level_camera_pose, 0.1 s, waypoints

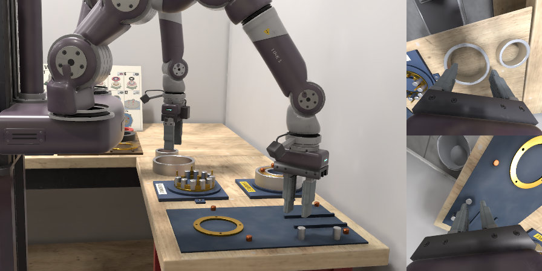R 201 325 936, 0 100 1, -83 -1 56, 28. L -80 309 1442, 0 100 0, 22 0 97, 73. Base. Camera 390, 1 19 98, 100 -4 0
R550581484500600501417499556028 L480577610500600500522500597073 B500500500

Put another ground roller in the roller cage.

R552585481500600500417500556029 L480577611500600500522500598073
